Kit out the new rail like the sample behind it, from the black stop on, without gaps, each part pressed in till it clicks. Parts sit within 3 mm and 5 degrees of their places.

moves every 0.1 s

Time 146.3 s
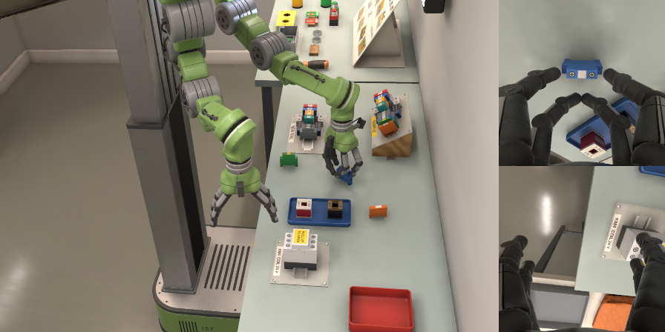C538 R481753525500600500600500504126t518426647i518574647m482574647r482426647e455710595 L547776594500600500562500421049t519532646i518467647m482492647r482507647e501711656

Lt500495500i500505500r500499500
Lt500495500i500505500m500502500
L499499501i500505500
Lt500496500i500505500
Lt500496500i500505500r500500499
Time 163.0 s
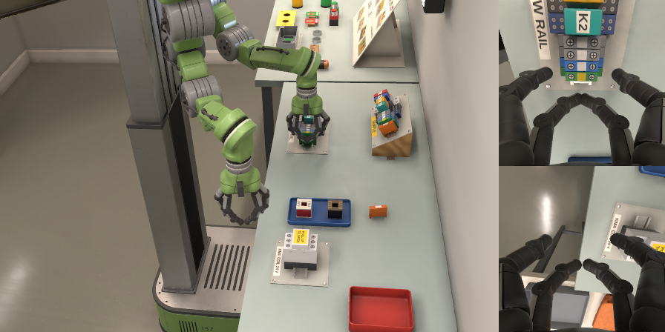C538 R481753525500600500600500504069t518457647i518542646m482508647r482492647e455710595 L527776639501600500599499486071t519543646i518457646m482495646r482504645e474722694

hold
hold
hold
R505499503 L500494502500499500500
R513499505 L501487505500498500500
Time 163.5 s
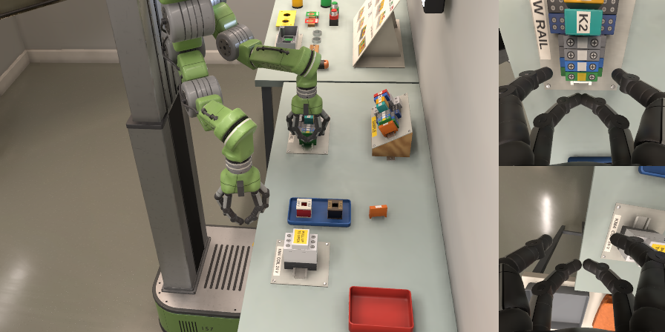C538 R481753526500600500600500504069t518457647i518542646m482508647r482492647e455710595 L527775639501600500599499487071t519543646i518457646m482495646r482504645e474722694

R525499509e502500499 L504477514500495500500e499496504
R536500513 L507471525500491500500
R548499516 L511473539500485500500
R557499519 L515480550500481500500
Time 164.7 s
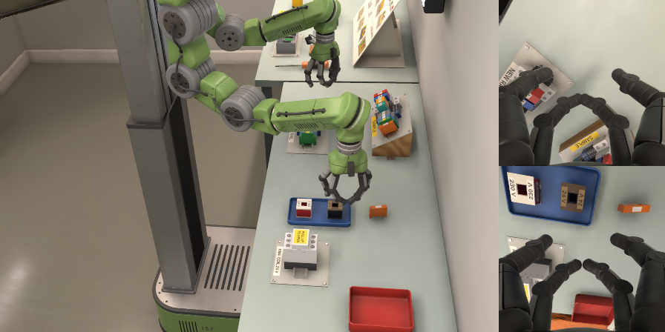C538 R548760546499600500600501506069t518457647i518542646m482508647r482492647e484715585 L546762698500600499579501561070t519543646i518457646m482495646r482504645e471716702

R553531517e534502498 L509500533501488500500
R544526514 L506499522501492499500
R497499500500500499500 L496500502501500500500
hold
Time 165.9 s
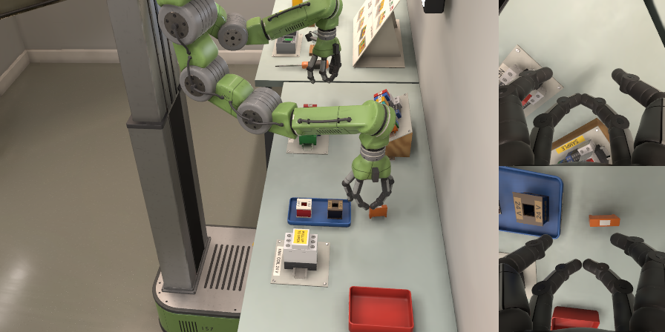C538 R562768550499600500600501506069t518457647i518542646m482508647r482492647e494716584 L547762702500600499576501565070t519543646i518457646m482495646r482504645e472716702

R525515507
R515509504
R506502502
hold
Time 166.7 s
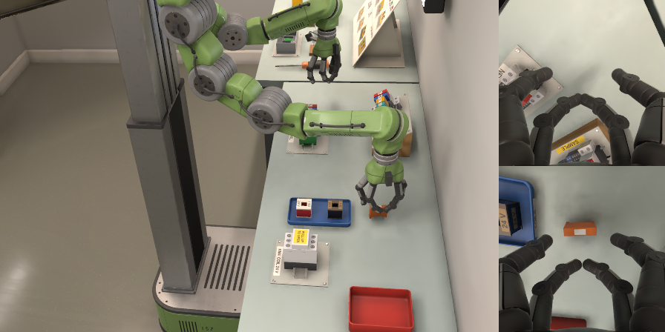C538 R569773552500600500600500506068t518458647i518542646m482508647r482492647e499716583 L547762702500600499576501565070t519543646i518457646m482495646r482504645e472716702

R498513500i500495500
R498515501t500505499i500495500
R498513501t500505499i500495500
R498509501t500505500i500495500
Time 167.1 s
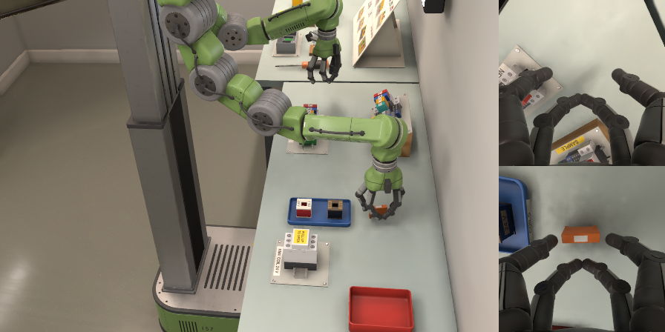C538 R569779552500600500600500506055t518465646i518536646m482507647r482493647e498717584 L547762702499600499576501565070t519543646i518457646m482495646r482504645e472716702

Rt500505500i500495500
R499501500t500504500i500495500
Rt500505500i500495500
Rt500505500i500495500
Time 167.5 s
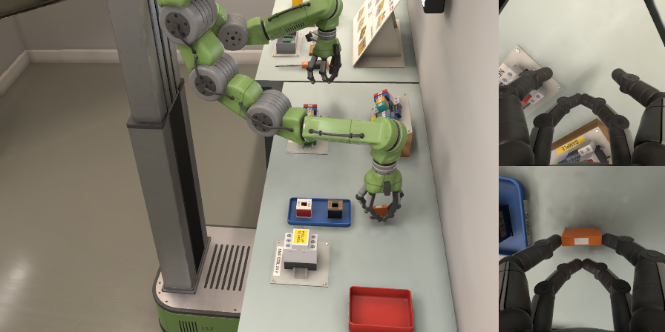C538 R569780552500600500600500506045t518470646i518531647m482507647r482493647e498718584 L547763702499600499576501565070t519543646i518457646m482495646r482504645e472716702

Rt500501500i500499500
Rt500511497i500483496m500482491r500518491
Rt500522492i500466487m500467479r500533479
Rt500532487i500455478m500458467r500542467
Rt500531487
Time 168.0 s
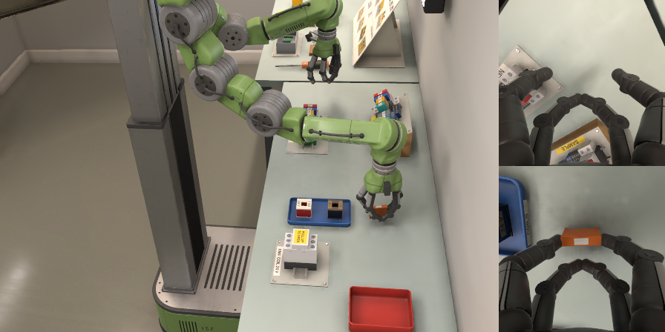C538 R569780552500600500600500506039t518472646i518528646m482505646r482495646e498718584 L547763702499600499576501565070t519543646i518457646m482495646r482504645e472716702

Rt500532486m500458467r500541467
R499498501r500541468
R498494506m500459468
R496487514
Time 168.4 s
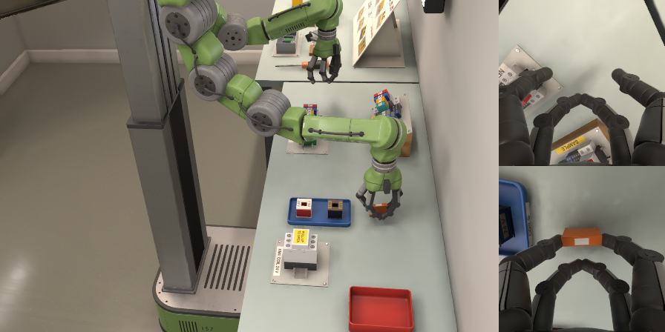C538 R569779553500600500600500506039t518473646i518528646m482504646r482495646e498718584 L547763702499600499576501565070t519543646i518457646m482495646r482504645e472716702

R493476526500501500500
R490468538500502500500
R485468551500503500500
R481475560501504500500
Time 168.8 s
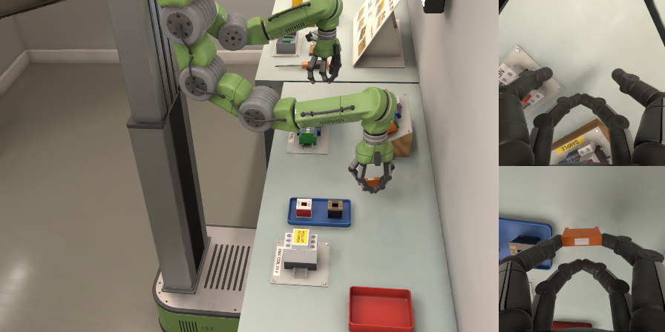C538 R564767570501600499600499503039t518473646i518528646m482504646r482495646e492719591 L547763702499600499576501565070t519543646i518457646m482495646r482504645e472716702

R477486563501504501500
R474494562501504501500
R471499561501504501500
R468500560501504501500
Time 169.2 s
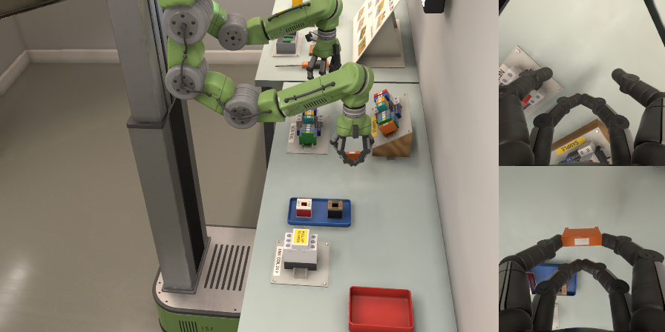C538 R554765596501600500600499497039t518473646i518528646m482504646r482495646e481723601 L547763702499600499576501565070t519543646i518457646m482495646r482504645e472716702

R465500558500504501500e469505515
R463499556500505500500e469504512
R460501554501505500500e468506508
R458504550501504501500e470508504
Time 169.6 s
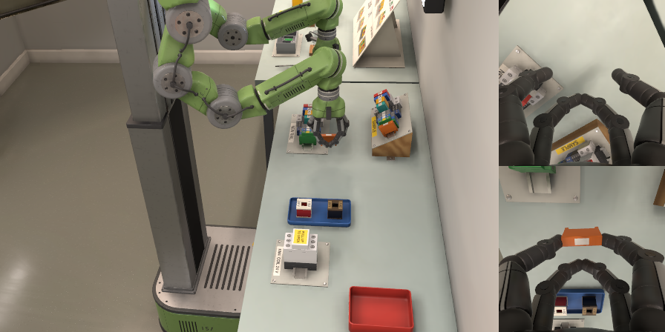C538 R539765619501600499600499491039t518473646i518528646m482504646r482495646e467726606 L547763702499600499576501565070t519543646i518457646m482495646r482504645e472716702

R461510543501503501500e472508501
R467514535501503501500
R476513523
R485509513
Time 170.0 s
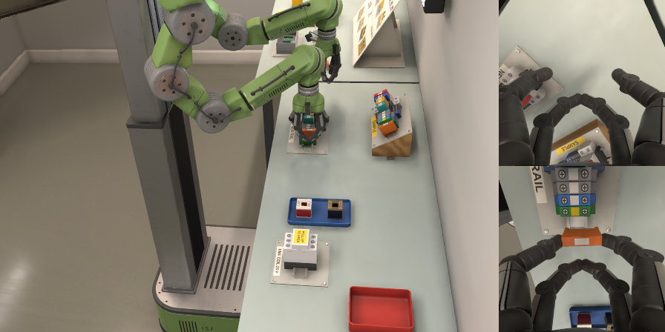C538 R527770631500600499599499487039t518473646i518528646m482504646r482495646e458729606 L547763702499600499576501565070t519543646i518457646m482495646r482504645e472716702

R492505507501501500500
R496502504
R498500501501500500500
hold
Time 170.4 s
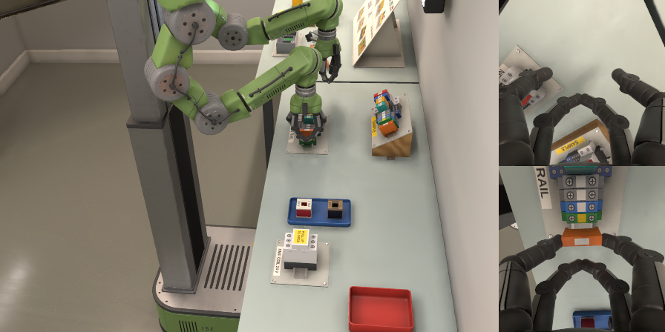C538 R526771633500600500599500487039t518473646i518528646m482504646r482495646e456730606 L547763702499600499576501565070t519543646i518457646m482495646r482504645e472716702

hold
R500504502
R500508504500501500500
R500510505
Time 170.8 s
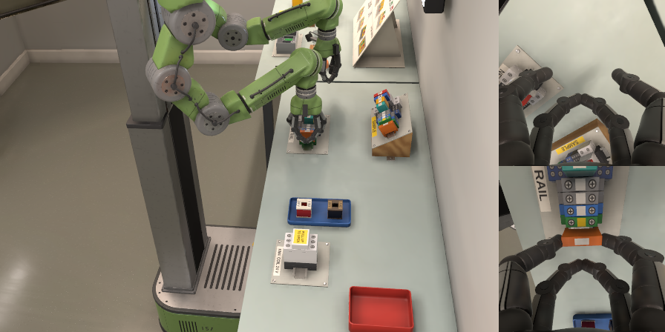C538 R526774634500600500599500486039t518473646i518528646m482504646r482495646e457731606 L547763702499600499576501565070t519543646i518457646m482495646r482504645e472716702

R500510505
R499509504
R499508502
R499506501
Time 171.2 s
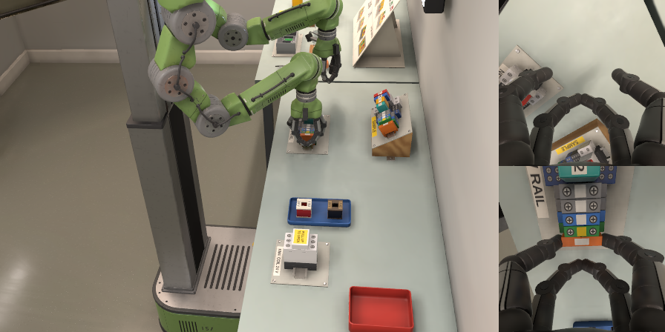C538 R526777635500600500599500486039t518473646i518528646m482504646r482495646e457733606 L547763702499600499576501565070t519543646i518457646m482495646r482504645e472716702

R499504500
R498503500
hold
hold
hold
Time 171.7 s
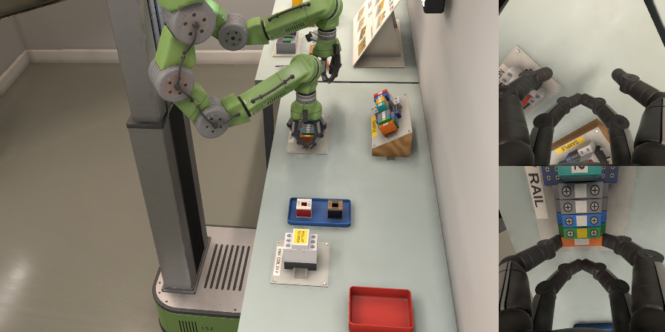C538 R526779635500600500599500486039t518473646i518528646m482504646r482495646e456733606 L547763702499600499576501565070t519543646i518457646m482495646r482504645e472716702

Rt500488500i500501499
Rt500480500i500514501
Rt500477499i500515501
Ri500517501
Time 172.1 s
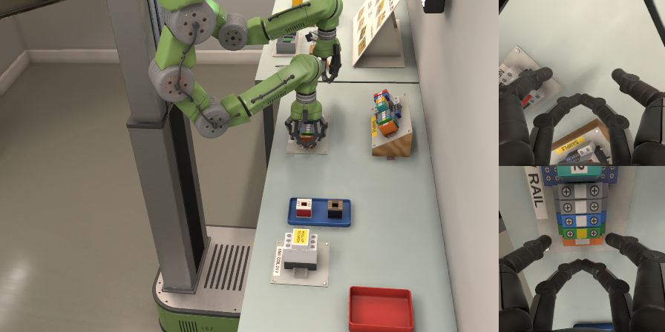C538 R526779635500600500599500486070t518453646i518539647m482504646r482495646e456733606 L547763702499600499576501565070t519543646i518457646m482495646r482504645e472716702

Rt500501501i500508500
Rt500509502i500500499
Ri500496500
Ri500496500
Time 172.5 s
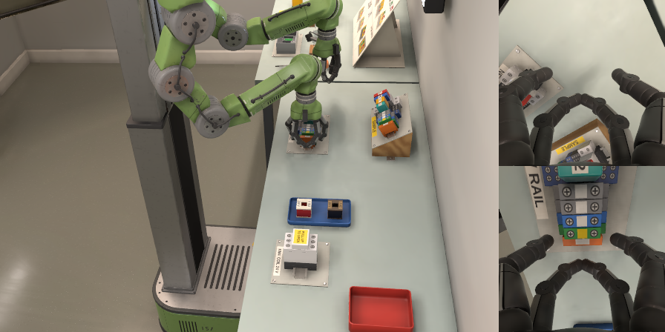C538 R526779635500600500599500486066t518459647i518541647m482504646r482495646e456733606 L547763702499600499576501565070t519543646i518457646m482495646r482504645e472716702

Rt500502500
hold
hold
R499494500
R499489501
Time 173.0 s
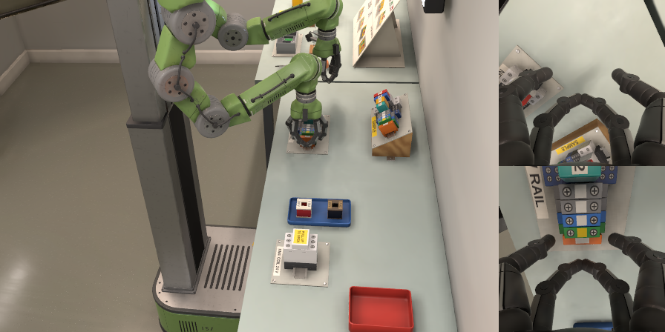C538 R526777635500600500599500486063t518461647i518540647m482504646r482495646e456733606 L547763702499600499576501565070t519543646i518457646m482495646r482504645e472716702

R500487503
R500487505
R501490511
R502495517500499500500
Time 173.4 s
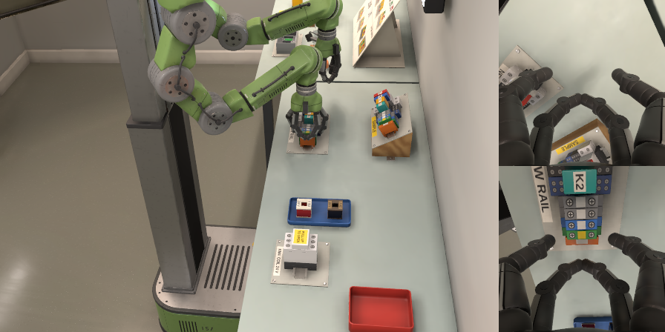C538 R527773638500600500599500486063t518461647i518540647m482504646r482495646e458731607 L547763702499600499576501565070t519543646i518457646m482495646r482504645e472716702

R502499518
R501501515
R500504509500500500500
R499507503
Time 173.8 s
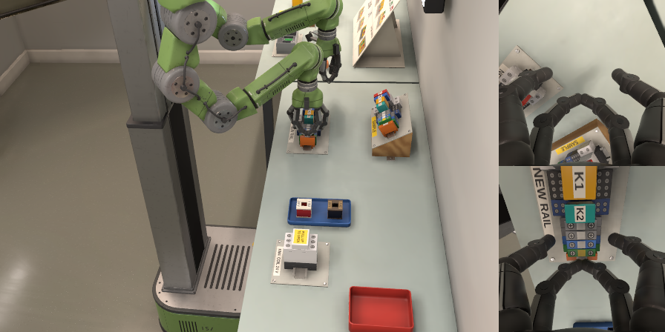C538 R527774644500600500599500487063t518461647i518540647m482504646r482495646e461731609 L547763702499600499576501565070t519543646i518457646m482495646r482504645e472716702

R498509500
R498509499
R497511499
R497514499
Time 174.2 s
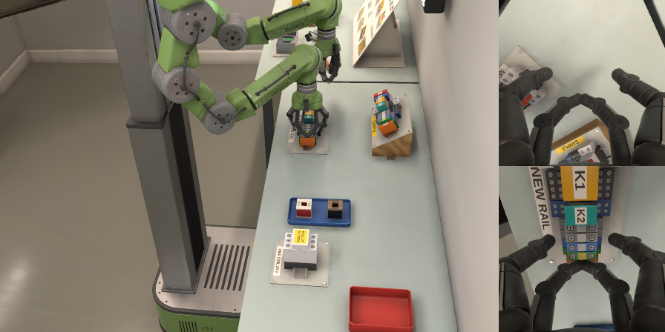C538 R527775644501600500599499487063t518461647i518540647m482504646r482495646e461732609 L547762702500600499576501565070t519543646i518457646m482495646r482504645e472716702

hold
hold
hold
R498506498
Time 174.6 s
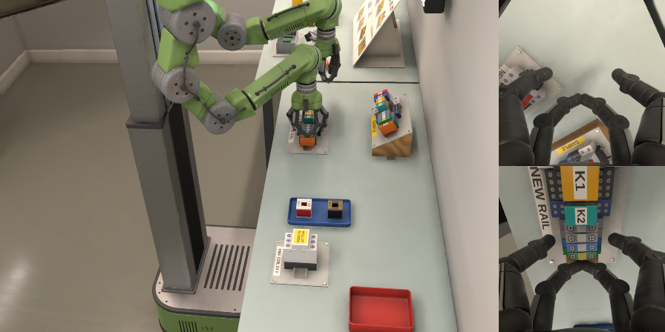C538 R527775644501600499599499487063t518461647i518540647m482505646r482496646e461732609 L546762702500600499576501565070t519543646i518457646m482495646r482504645e472716702

R498497498
R498477499
R498456499
R498446500
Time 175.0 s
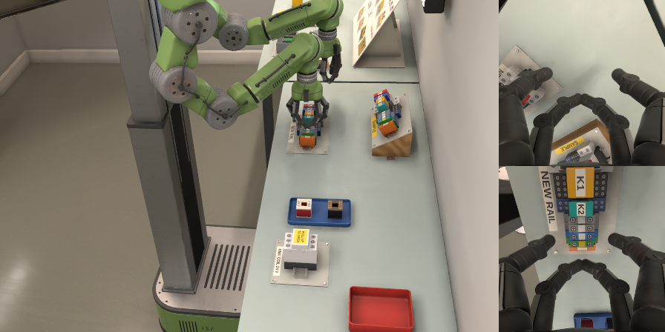C538 R527764643500600500599500487063t518461647i518540647m482504646r482496646e462729610 L547763702499600499576501565070t519543646i518457646m482495646r482504645e472716702

R498447500
R499459500
R499474500
R500488500e499481499 Le500501500
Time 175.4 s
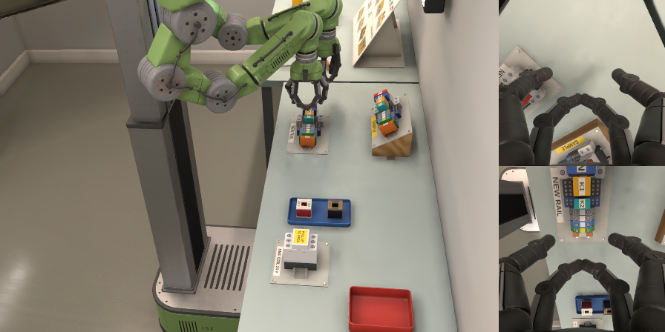C538 R527749644500600500599500487063t518461647i518540647m482504646r482496646e463716610 L547763702499600499576501565070t519543646i518457646m482495646r482504645e472716702

R500495500
R499499499
L499500500
L500499500
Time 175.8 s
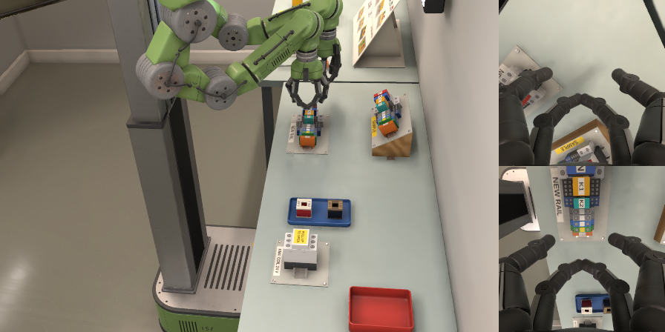C538 R527749643500600500599500487063t518461647i518540647m482504646r482496646e463713610 L547763702499600499576501565070t519543646i518457646m482495646r482504645e472716702

L503499500
L509499500500499500500
L519500500500498500500
L528500501500497500500
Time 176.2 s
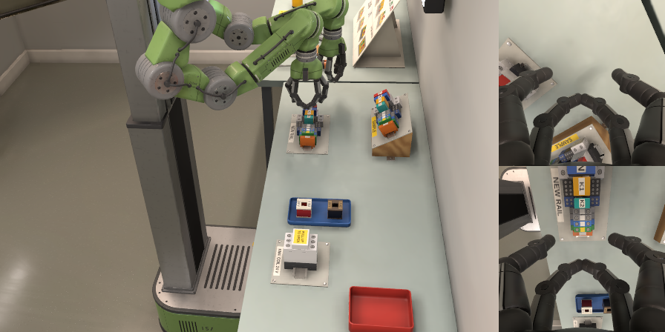C538 R527749643500600500599500487063t518461647i518540647m482504646r482496646e463713610 L553763702499600499574501567070t519543646i518457646m482495646r482504645e477716702

L532500501500497499500
L532499501501497499500
L524499500501497499500
L514498500
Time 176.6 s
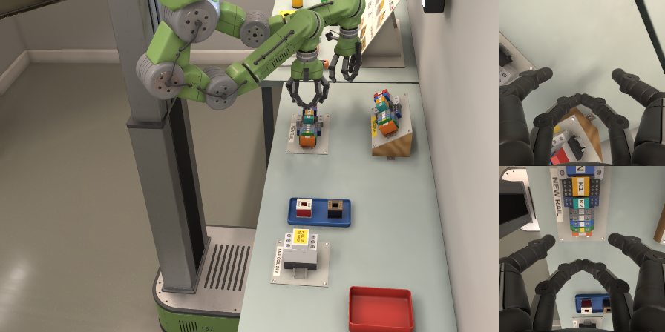C538 R527749643500600500599500487063t518461647i518540647m482504646r482496646e463713610 L565763703499600500572501570070t519543646i518457646m482495646r482504645e489715702

L505499500
hold
hold
hold
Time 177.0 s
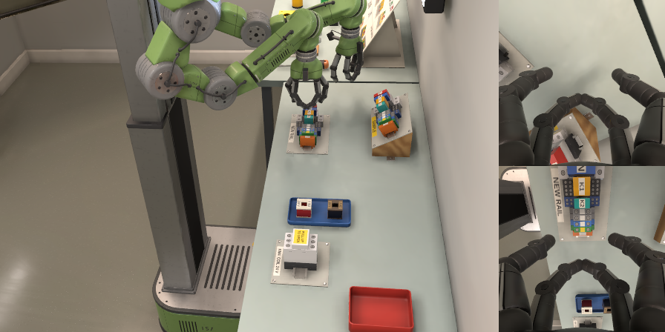C538 R527749643500600500599500487063t518461647i518540647m482504646r482496646e463713610 L566763703500600500571500570070t519543646i518457646m482495646r482504645e490715702

hold
hold
L499499499
hold
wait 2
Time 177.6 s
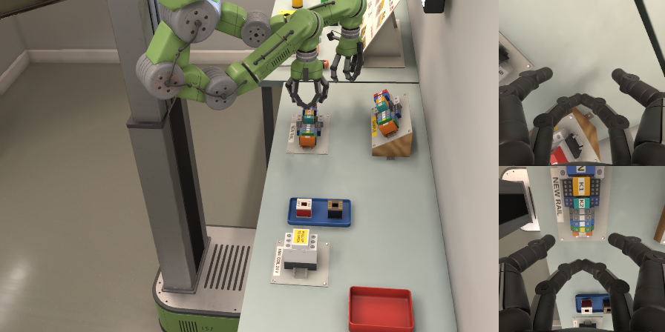C538 R527749643500600500599500487063t518461647i518540647m482504646r482496646e463713610 L566763703500600500571500570070t519543646i518457646m482495646r482504645e490715702

L499500499
hold
hold
L499499500
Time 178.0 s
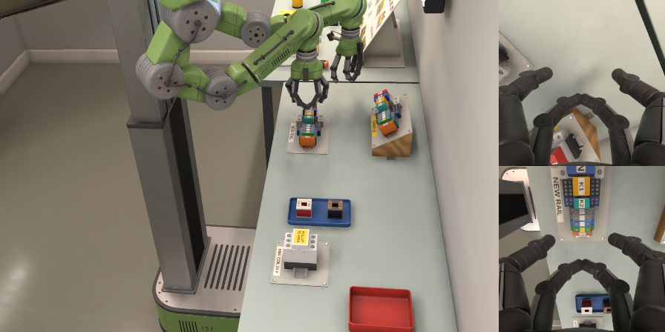C538 R527749643500600500599500487063t518461647i518540647m482504646r482496646e463713610 L566763703500600500571500570070t519543646i518457646m482495646r482504645e490715702

hold
hold
hold
hold
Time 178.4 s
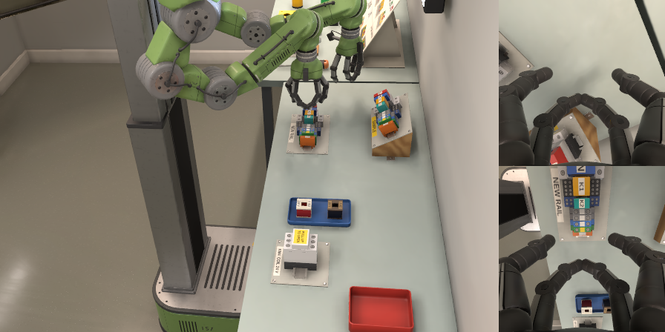C538 R527749643500600500599500487063t518461647i518540647m482504646r482496646e463713610 L566763703500600500571500570070t519543646i518457646m482495646r482504645e490715702

done
